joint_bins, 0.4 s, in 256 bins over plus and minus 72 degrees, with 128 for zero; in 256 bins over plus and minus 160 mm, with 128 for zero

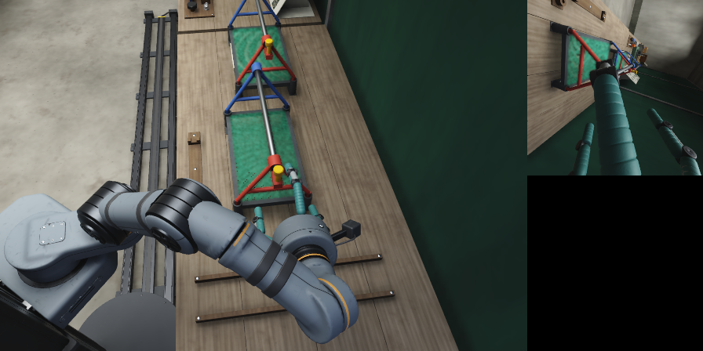R joints 42 46 43 67 -9 148 28, 394 -387 297, 70 58 -42, -34 79 52, 118. Torso joints 705. Base. Camera 7 -566 944, 51 31 -81, 53 -85 1

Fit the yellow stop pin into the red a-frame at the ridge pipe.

129 127 127 127 127 129 128 255 128 128 128 128
